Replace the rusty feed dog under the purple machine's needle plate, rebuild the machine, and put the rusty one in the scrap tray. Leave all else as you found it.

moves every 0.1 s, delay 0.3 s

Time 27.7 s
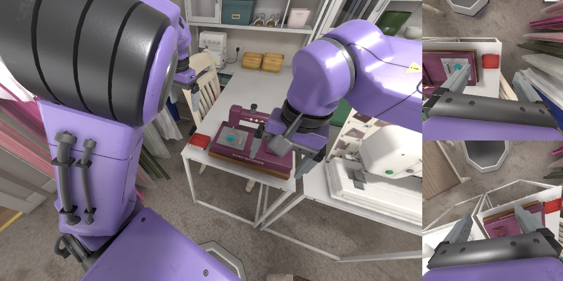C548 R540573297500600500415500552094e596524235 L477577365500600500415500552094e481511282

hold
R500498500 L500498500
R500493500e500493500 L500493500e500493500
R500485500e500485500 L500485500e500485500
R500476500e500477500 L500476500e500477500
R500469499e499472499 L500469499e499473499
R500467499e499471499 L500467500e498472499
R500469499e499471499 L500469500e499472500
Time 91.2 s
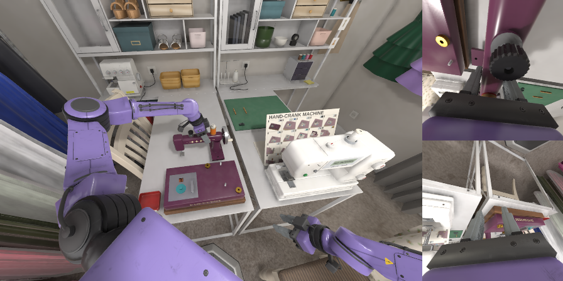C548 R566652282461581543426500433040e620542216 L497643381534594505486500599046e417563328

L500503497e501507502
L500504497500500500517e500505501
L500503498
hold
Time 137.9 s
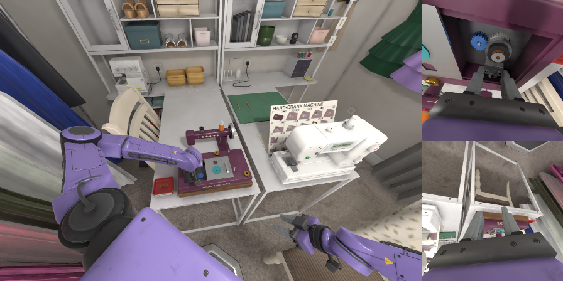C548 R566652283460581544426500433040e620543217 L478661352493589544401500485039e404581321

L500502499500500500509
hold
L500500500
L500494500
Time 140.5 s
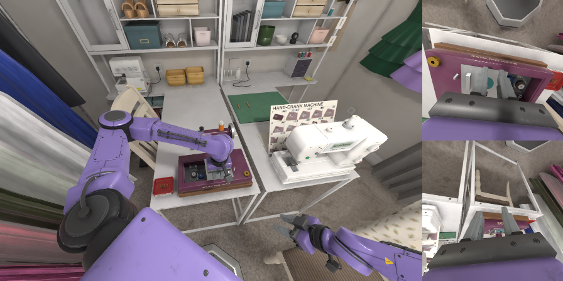C548 R566652283460581544426500433040e619542217 L509647328500600500401500484024e427577335

B541500505
B549501513
B548502513
B537502511
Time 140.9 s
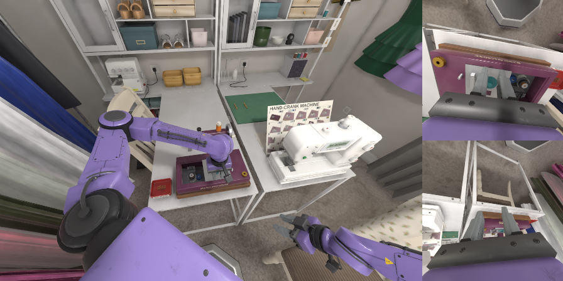C548 R566652284461581544426501433040e621543219 L510647329500600501401501484024e429577337

B520502509
hold
hold
hold
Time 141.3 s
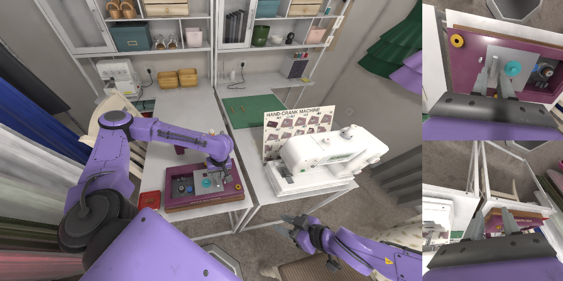C548 R565653282460581543426499433040e618542215 L509648327500600500401499484024e426577333

hold
hold
hold
hold
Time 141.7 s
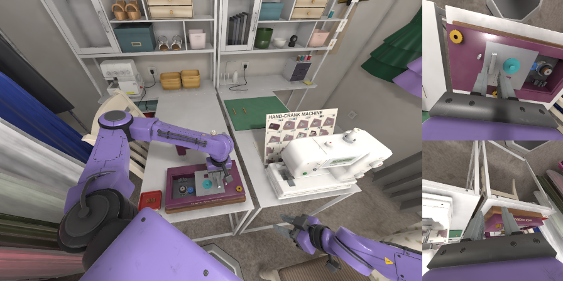C548 R566652283461581544426500433040e620542218 L509647329500600501401500484024e428577336

hold
hold
hold
hold
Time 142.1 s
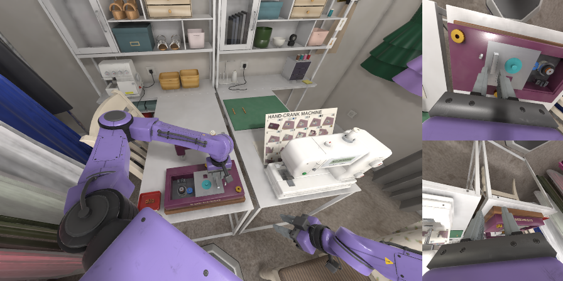C548 R566652283460581544426500433040e620542217 L509647328500600500401500484024e427577335

hold
L499506500 B500500500
L499513501
L498520501
